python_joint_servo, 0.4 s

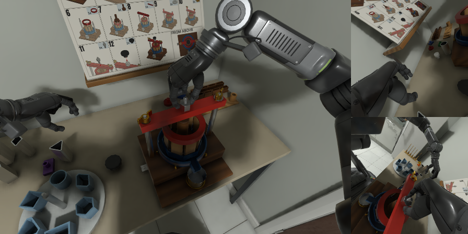R joints 92 45 -69 99 117 -82 -42, 430 -118 269, 0 -1 -100, -16 99 -1, 13, tips 14 26 124, 15 66 125, 7 44 66, -10 41 59, -22 40 54. L joints 96 69 -97 112 77 -34 15, 520 231 181, 21 -15 -97, -79 55 -26, 44, tips 15 -17 125, 23 -77 126, 6 -76 125, -10 -41 66, -21 -39 60. Torso joints 251. Base. Head -13 43. Camera 112 -17 578, 65 -16 -74, -22 -98 2
right.servo_j([1.610, 0.777, -1.208, 1.736, 2.034, -1.435, -0.725])
right.gripper.move(0.013)
right.move_thumb(0.014, 0.026, 0.124)
right.move_index(0.015, 0.066, 0.125)
right.move_middle(0.007, 0.044, 0.066)
right.move_ring(-0.010, 0.041, 0.059)
right.move_little(-0.022, 0.040, 0.054)
left.servo_j([1.677, 1.201, -1.686, 1.956, 1.336, -0.593, 0.270])
left.gripper.move(0.044)
left.move_thumb(0.015, -0.017, 0.125)
left.move_index(0.023, -0.077, 0.126)
left.move_middle(0.006, -0.076, 0.125)
left.move_ring(-0.010, -0.041, 0.066)
left.move_little(-0.021, -0.039, 0.060)
torso.move(0.251)
base.move(0.000, 0.000, 0.000)
head.move(-0.220, 0.758)

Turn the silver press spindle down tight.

right.servo_j([1.714, 0.919, -1.314, 2.082, 1.561, -1.208, 0.326])
right.gripper.move(0.000)
right.move_thumb(0.017, 0.039, 0.121)
right.move_index(0.017, 0.054, 0.122)
right.move_middle(0.007, 0.045, 0.063)
right.move_ring(-0.010, 0.042, 0.057)
right.move_little(-0.022, 0.042, 0.051)
left.servo_j([1.677, 1.200, -1.687, 1.954, 1.337, -0.593, 0.268])
